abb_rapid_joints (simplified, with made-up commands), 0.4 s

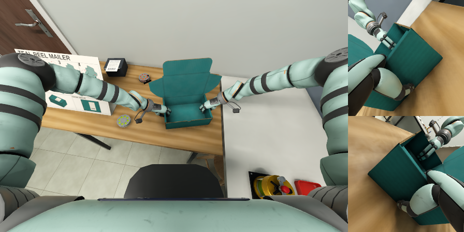R joints 94 50 -132 84 4 35 41, 476 -179 16, 9 8 -99, -8 99 7, 4, tips 12 32 102, 18 47 104, 4 48 104. L joints 90 44 -120 96 43 8 27, 446 52 19, 10 -17 -98, -10 98 -18, 5, tips 12 -34 102, 17 -50 103, 3 -51 103. Torso joints 251. Base. Head 0 53. Camera 119 2 581, 50 0 -87, 0 -100 0
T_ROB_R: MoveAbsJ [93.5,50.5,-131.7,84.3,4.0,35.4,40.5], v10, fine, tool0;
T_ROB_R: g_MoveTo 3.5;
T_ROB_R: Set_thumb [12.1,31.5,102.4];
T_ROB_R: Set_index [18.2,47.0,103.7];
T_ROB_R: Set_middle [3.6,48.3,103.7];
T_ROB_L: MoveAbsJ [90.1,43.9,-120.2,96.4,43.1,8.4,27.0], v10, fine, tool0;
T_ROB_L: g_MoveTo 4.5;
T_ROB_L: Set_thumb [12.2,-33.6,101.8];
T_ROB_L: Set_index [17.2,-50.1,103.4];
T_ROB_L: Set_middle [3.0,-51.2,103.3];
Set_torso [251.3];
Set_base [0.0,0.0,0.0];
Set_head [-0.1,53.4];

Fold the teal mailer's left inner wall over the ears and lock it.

T_ROB_R: MoveAbsJ [92.9,50.2,-131.4,83.5,3.9,36.2,40.1], v10, fine, tool0;
T_ROB_R: g_MoveTo 0.0;
T_ROB_R: Set_thumb [15.8,51.7,93.1];
T_ROB_R: Set_index [16.9,34.0,97.9];
T_ROB_R: Set_middle [3.9,41.7,101.2];
T_ROB_L: MoveAbsJ [89.6,43.3,-120.1,95.7,43.0,8.2,26.9], v10, fine, tool0;
T_ROB_L: g_MoveTo 0.2;
T_ROB_L: Set_thumb [15.0,-46.7,96.4];
T_ROB_L: Set_index [17.0,-43.2,100.8];
T_ROB_L: Set_middle [3.2,-49.3,102.8];
Set_torso [249.7];
Set_base [-0.1,0.0,0.0];
